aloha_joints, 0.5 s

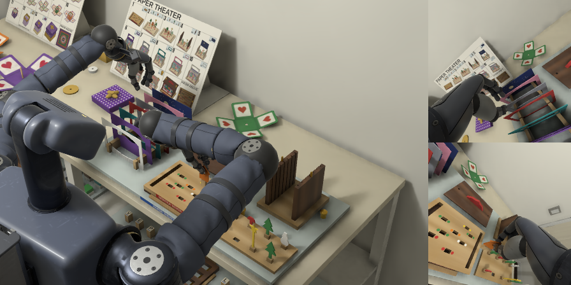R joints 101 7 -101 96 61 -101 95, 536 -4 965, 2 -29 -96, 98 -20 8, 0, tips 15 41 124, 16 54 125, 6 44 65, -10 40 58, -21 41 53. L joints 79 44 -57 69 65 -73 12, 701 341 1011, 0 0 -100, -99 12 0, 16, tips 15 -31 124, 23 -63 125, 6 -62 125, -10 -40 66, -21 -39 59. Torso joints 644. Base. Camera -488 -757 2066, 64 45 -62, 57 -82 -1
[1.370, 0.775, -0.992, 1.198, 1.132, -1.282, 0.206, 0.17, 0.015, -0.031, 0.124, 0.023, -0.063, 0.125, 0.006, -0.062, 0.125, -0.010, -0.040, 0.066, -0.021, -0.039, 0.059, 1.754, 0.119, -1.762, 1.682, 1.057, -1.763, 1.651, 0.00, 0.015, 0.041, 0.124, 0.016, 0.054, 0.125, 0.006, 0.044, 0.065, -0.010, 0.040, 0.058, -0.021, 0.041, 0.053, 0.644, 0.000, 0.000, 0.000]

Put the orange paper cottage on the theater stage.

[1.374, 0.780, -1.007, 1.202, 1.139, -1.274, 0.211, 0.17, 0.015, -0.031, 0.124, 0.024, -0.063, 0.125, 0.006, -0.061, 0.125, -0.010, -0.040, 0.066, -0.021, -0.039, 0.059, 1.570, -0.090, -1.689, 1.365, 0.878, -1.766, 1.553, 0.00, 0.016, 0.049, 0.121, 0.018, 0.047, 0.122, 0.006, 0.045, 0.063, -0.010, 0.043, 0.056, -0.021, 0.042, 0.051, 0.647, 0.000, 0.000, 0.000]
